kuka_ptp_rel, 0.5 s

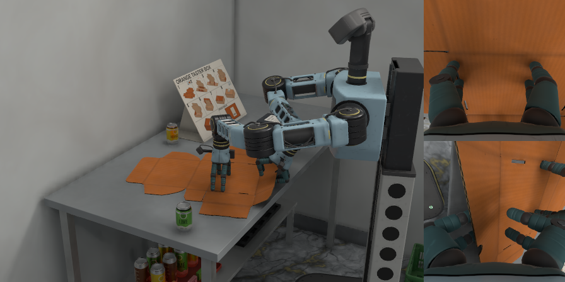R joints 82 6 -107 122 46 -95 120, 339 37 27, 53 0 -85, 85 1 53, 34, tips 19 -26 110, 19 25 109, -19 25 109, -19 -26 110. L joints 83 20 -96 82 -96 80 -27, 500 54 14, 1 0 -100, 2 -100 0, 112, tips 19 66 131, 19 -66 131, -19 -66 131, -19 66 131. Torso joints 616. Base. Camera 163 1829 922, 19 -90 -38, -98 -20 0

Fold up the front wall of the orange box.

R: PTP_REL {A1 4.37, A2 1.64, A3 0.94, A4 -2.71, A5 -1.15, A6 1.84, A7 -3.97}
R: GRIP(33.6)
R: SET_thumb({thumb_x 0.0, thumb_y 0.4, thumb_z -1.2})
L: PTP_REL {A1 0.03, A2 0.00, A3 0.03, A4 -0.03, A5 0.05, A6 0.04, A7 -0.04}
L: GRIP(101.0)
